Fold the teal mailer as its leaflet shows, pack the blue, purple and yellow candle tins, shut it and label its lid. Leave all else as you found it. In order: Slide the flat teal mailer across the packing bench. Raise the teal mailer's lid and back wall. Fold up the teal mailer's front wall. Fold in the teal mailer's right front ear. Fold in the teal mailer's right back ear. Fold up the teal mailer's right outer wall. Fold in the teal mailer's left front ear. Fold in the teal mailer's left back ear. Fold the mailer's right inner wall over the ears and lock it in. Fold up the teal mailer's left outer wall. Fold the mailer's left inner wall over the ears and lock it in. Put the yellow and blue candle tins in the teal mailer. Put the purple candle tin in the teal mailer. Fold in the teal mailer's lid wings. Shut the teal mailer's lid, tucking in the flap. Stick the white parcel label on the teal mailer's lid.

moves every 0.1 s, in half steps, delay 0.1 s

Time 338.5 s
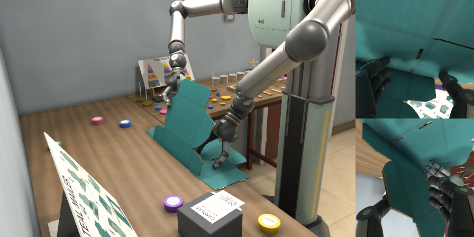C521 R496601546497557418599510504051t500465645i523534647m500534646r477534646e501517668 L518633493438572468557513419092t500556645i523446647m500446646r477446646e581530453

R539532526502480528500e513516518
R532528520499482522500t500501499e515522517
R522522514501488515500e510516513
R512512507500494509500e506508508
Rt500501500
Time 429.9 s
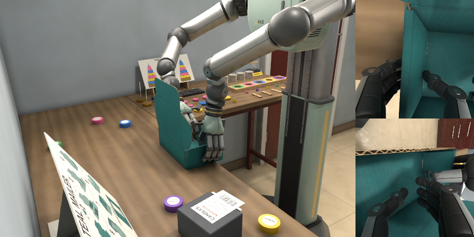C521 R505624517528572436535431437011t500482647i523511647m500511647r477511647e498547633 L519631495482597485455505589026t500522644i523478646m500478646r477479646e572521458

R503498501t500505498 L503498501t500494498i500504499m500504499r500505499
R503494501501500502500 Lt500496499i500503499r500503499
R502486504504498505500 L502498499t500498500i500501500m500502500r500502500
R501478506506498508500 Lt500499500m500501500r500501500
R501472513510496513500 Lt500499500
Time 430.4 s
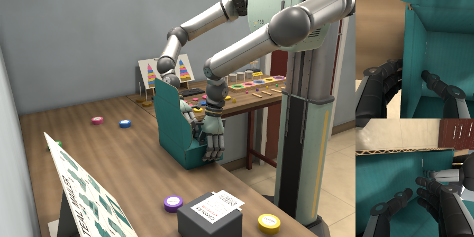C521 R504622517527574438537433436006t500487645i523511647m500511647r477511647e498546633 L519631495482597485455505589024t500521644i523479646m500480646r477480646e572521458

R501476513510498513500
R501486506 Lt500499500i500500501
R502498504503498501500 Lr500501500
Lt500499500m500500501
R502498499500500500500 Lt500501500i500500499
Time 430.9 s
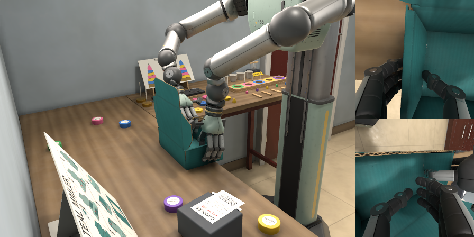C521 R504619520523579443543439433006t500487645i523511647m500511647r477511647e496542633 L519631495482597485455505589025t500522645i523479647m500479646r477480646e572520458

Lr500501500
Lm500501499
R503500501 L504502498
hold
hold
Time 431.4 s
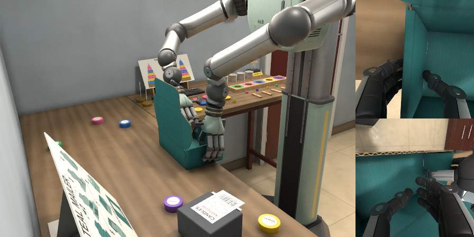C521 R504619519523579443542439433006t500487645i523511647m500511647r477511647e496542633 L519631495482597485455505589026t500523645i523479646m500480646r477480647e572521458

hold
Lt500497499i500501500m500501500
L504500498t500496499
Lt500494499i500503500m500503500r500503499
L503498496t500490497i500504499m500505499r500505498
L503498496t500486495i500507498m500508497r500508497
L505498497t500483493i500509497m500510497r500510497
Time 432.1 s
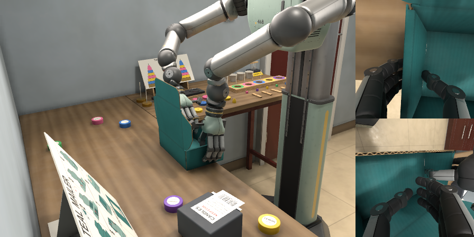C521 R504619519523579443542439433006t500487645i523511647m500511647r477511647e496542633 L519631494482597485455505589022t500521644i523480646m500481646r477481646e573520457

L504498498
L503498496
L503498496t500483494
L504498498
L504498498
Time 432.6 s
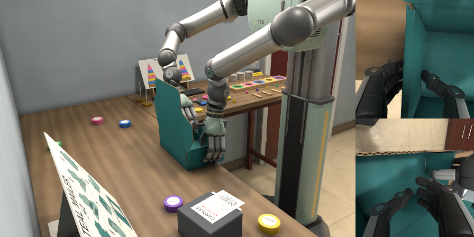C521 R504619519523579443542439433006t500487645i523511647m500511647r477511647e496542633 L520631493482597485455505589020t500519644i523481646m500482646r477482646e573520457

L504498498i500509498m500510497r500510497
L504498498
L504498498
Lt500485494i500508497m500510497r500509497
hold
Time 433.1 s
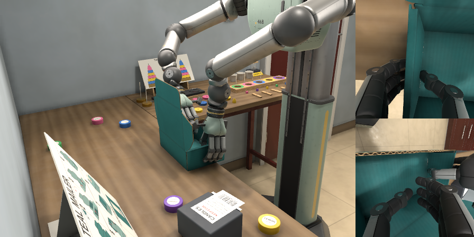C521 R504619519523579443542439433006t500487645i523511647m500511647r477511647e496542633 L520631492482597485455505589014t500516643i523484645m500485646r477485645e574520456

hold
hold
hold
L501496502t500486494i500507498m500508497r500508498
hold
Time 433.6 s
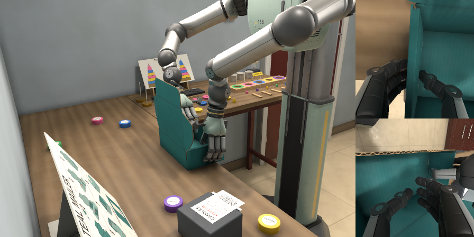C521 R504619519523579443542439433006t500487645i523511647m500511647r477511647e496542633 L520631493482597485455505589011t500515643i523485645m500486645r477486645e574520456

hold
hold
hold
L503496501
L503494501t500487495i500506499m500507498r500506498
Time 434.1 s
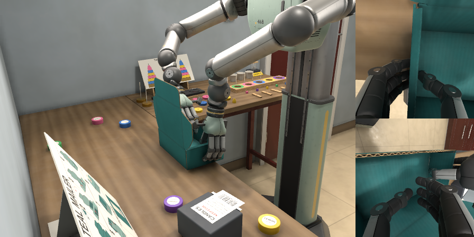C521 R504619519523579443542439433006t500487645i523511647m500511647r477511647e496542633 L520631493482597485455505589007t500513643i523488644m500488644r477489645e574520456

L502492499m500507498
Li500506499
L503496501t500488495i500506498m500507498r500506499
Li500507498m500508498r500507499
Lt500487494r500507498
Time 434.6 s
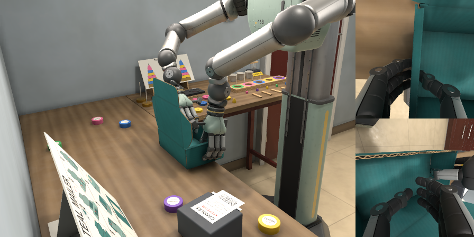C521 R504619519523579443542439433006t500487645i523511647m500511647r477511647e496542633 L520630493482597485455505589005t500512643i523489645m500490645r477490645e574519456

L502498499t500486494
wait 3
Lt500488495i500506498r500506498
Lt500490496i500505499m500506498r500505499
Lt500495498i500502499m500503499r500502499
Lt500499500i500500499m500501500r500500499
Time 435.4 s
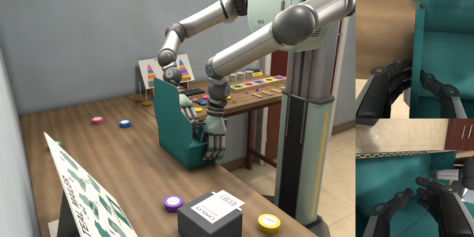C521 R504619519523579443542439433006t500487645i523511647m500511647r477511647e496542633 L520630492482597485455505589005t500512644i523489646m500490645r477490646e574519456

Lt500499500i500500499m500500499
L502500504m500501500r500501500
L502502504i500499501m500500501r500499501
L500504504t500495498i500501500m500501500r500501500
L501504502t500490496i500504500m500505499r500504499
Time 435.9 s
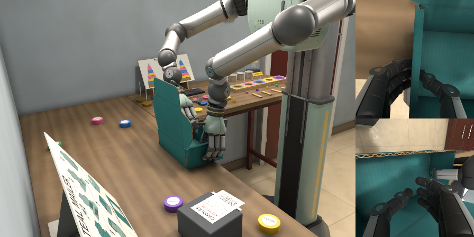C521 R504619519523579443542439433006t500487645i523511647m500511647r477511647e496542633 L520631493482597485455505589008t500513645i523487646m500488646r477488646e573520456

L502500499t500486494i500507498m500508497r500507498
L504498498t500485492i500508497m500509496r500508497
Lt500486493i500507497r500507497
Lm500508497
Lt500485493i500508497m500509497r500508497
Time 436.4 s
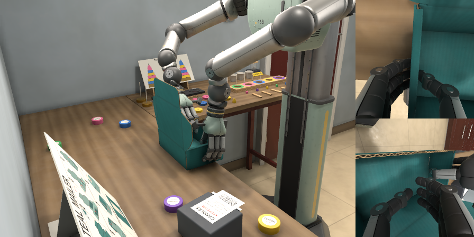C521 R504619519523579443542439433006t500487645i523511647m500511647r477511647e496542633 L520631493482597485455505589004t500511644i523489646m500489646r477490646e574520456

L502498499t500484492
Lm500510496
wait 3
R503486505505498506500t500499500i500502500m500501500r500501500
R501472511512496512500t500498500r500502500 L500498500
R498460514519492517500t500496500i500504500m500504500r500504500 L491498495
R498452519524490522500t500499500i500501500m500501500r500501500 L480498490
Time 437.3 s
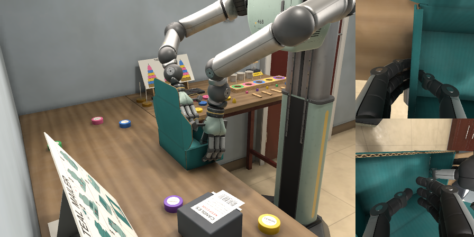C521 R504615521520583448547445431008t500486645i523512647m500512647r477512647e494537630 L520631492482597485455505589004t500511644i523489646m500489646r477490646e574520456

R496452524522488523500t500496500i500504500m500504500r500504500 L467498482
R491458528519484522500t500498500i500501500m500502500r500501500 L458496478t500482491i500509496m500511495r500509496
R484470536516476521500t500495500i500505500m500505500r500504500 L454496477
R478482542513472518500t500499500i500501500m500501500r500501500 L454498477t500484492i500508497m500510496r500509497
R473488546509470515500t500496500i500504500m500504500r500504500 L460500481
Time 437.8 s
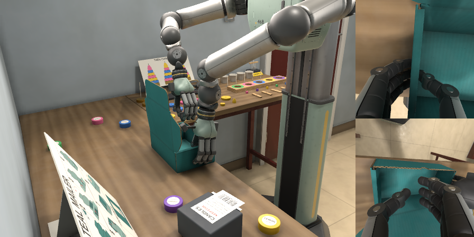C521 R501606528509593464565467431016t500482645i523516647m500516647r477516647e491527626 L510631488482597486455505589004t500511644i523489645m500490646r477490646e571520459

R473490546509468515500t500499500i500501500m500501500r500502500e494468511 L469502486
R476490547509468515500t500496500i500504500m500504500r500505500 L485508492
R475488545509468515500t500499500i500501500m500501500r500501500 L496512497t500482492m500511496
R475490545509468515500t500496500i500504500m500504500r500504500 L503516501t500480490i500510496m500512495r500511495
R472492544509468515500t500499500i500501500m500501500r500501500 L504520498t500478488i500511495m500514494r500512494
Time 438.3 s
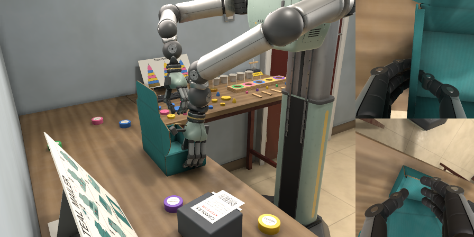C521 R493603542503597475588486454023t500479645i523520647m500520647r477520647e489518631 L503632484482597485455505589004t500511644i523489645m500490646r477490646e569521461

R470492545509468515500t500496500i500504500m500504500r500504500 Lt500477487i500512495r500513494
R470492545509468515500t500499500i500501500m500501500r500501500 Lm500513495r500513495
R472492544509470515500t500496500i500504500m500504500r500504500
R474490543509470515500t500499500i500501500m500501500r500501500
R479492534508474512500t500496500i500504500m500504500r500504500
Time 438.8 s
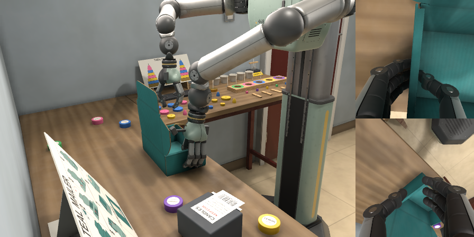C521 R486601553496598483598500479029t500476645i523523647m500523647r477523647e490514636 L503632484482597485455505589003t500510643i523489645m500490646r477490645e569521461

R485494525506480508500t500493500i500506500m500506500r500506500
R491498513t500490500i500510500m500509500r500509500
R497498504501498502500t500491500m500508500r500508500 L504518498
hold
hold
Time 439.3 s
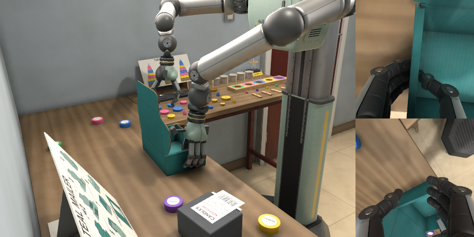C521 R482600560491599486599508493049t500466645i523533647m500533647r477533647e490512640 L503632484482597485455505589003t500510643i523489645m500490646r477490645e568521462

hold
hold
R500500496
R499500494
hold
hold
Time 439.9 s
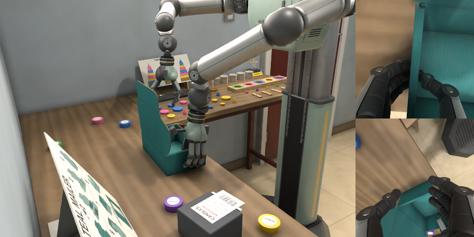C521 R482600559491599486599508493052t500464645i523534647m500534647r477534647e490512639 L503632484482597485455505589003t500510643i523489645m500490646r477490645e568521462

hold
L504514500t500487494i500507498m500507498r500507498
L504508500502500499500t500499500i500501500m500501500r500501500
L504502500t500501500i500499500m500499500r500499500
L505492502504502500500t500499500i500501500m500501500r500501500
L511474504508502494500t500499500i500500499m500501500r500500499
L515458504512502488500t500499499
